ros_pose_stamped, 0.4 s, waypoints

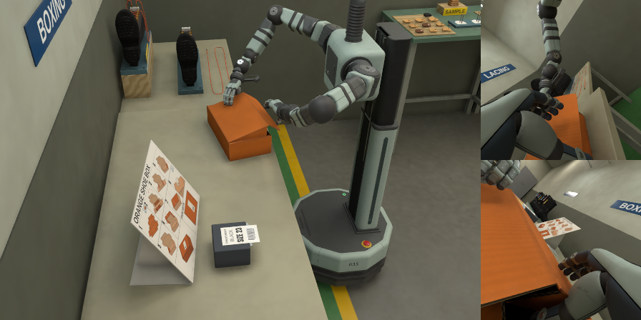R 517 -133 878, 16 49 -86, 41 76 51, 67, tips 13 0 105, 18 79 105, 3 81 105, -11 81 102. L 357 7 892, 16 -50 -85, -26 81 -52, 71, tips 13 2 105, 17 -81 106, 3 -81 105, -10 -81 102. Base. Camera 667 1693 1890, -8 -81 -58, -99 11 -1
right_pose: {position: {x: 0.5169, y: -0.1332, z: 0.8777}, orientation: {x: 0.224, y: 0.938, z: 0.265, w: 0.021}}
right_gripper: {position: 0.0673}
right_thumb: {thumb_x: 0.0126, thumb_y: 0.0001, thumb_z: 0.1047}
right_index: {index_x: 0.0177, index_y: 0.0792, index_z: 0.1054}
right_middle: {middle_x: 0.0031, middle_y: 0.0808, middle_z: 0.1053}
right_ring: {ring_x: -0.0106, ring_y: 0.0810, ring_z: 0.1022}
left_pose: {position: {x: 0.3574, y: 0.0068, z: 0.8922}, orientation: {x: -0.151, y: 0.950, z: -0.269, w: 0.042}}
left_gripper: {position: 0.0706}
left_thumb: {thumb_x: 0.0133, thumb_y: 0.0023, thumb_z: 0.1050}
left_index: {index_x: 0.0175, index_y: -0.0809, index_z: 0.1058}
left_middle: {middle_x: 0.0035, middle_y: -0.0810, middle_z: 0.1055}
left_ring: {ring_x: -0.0104, ring_y: -0.0813, ring_z: 0.1017}
base: {forward: 0.0000, left: 0.0000, turn_left: 0.000}

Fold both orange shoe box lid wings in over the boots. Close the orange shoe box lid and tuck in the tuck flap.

right_pose: {position: {x: 0.5132, y: -0.1324, z: 0.8748}, orientation: {x: 0.232, y: 0.937, z: 0.260, w: 0.024}}
right_gripper: {position: 0.0729}
right_thumb: {thumb_x: 0.0116, thumb_y: -0.0064, thumb_z: 0.1037}
right_index: {index_x: 0.0166, index_y: 0.0759, index_z: 0.1059}
right_middle: {middle_x: 0.0033, middle_y: 0.0813, middle_z: 0.1055}
right_ring: {ring_x: -0.0105, ring_y: 0.0812, ring_z: 0.1022}
left_pose: {position: {x: 0.3577, y: 0.0071, z: 0.8920}, orientation: {x: -0.151, y: 0.950, z: -0.269, w: 0.042}}
left_thumb: {thumb_x: 0.0128, thumb_y: 0.0022, thumb_z: 0.1050}
left_index: {index_x: 0.0174, index_y: -0.0809, index_z: 0.1059}
left_middle: {middle_x: 0.0035, middle_y: -0.0814, middle_z: 0.1055}
left_ring: {ring_x: -0.0103, ring_y: -0.0815, ring_z: 0.1017}
base: {forward: 0.0000, left: 0.0001, turn_left: 0.000}
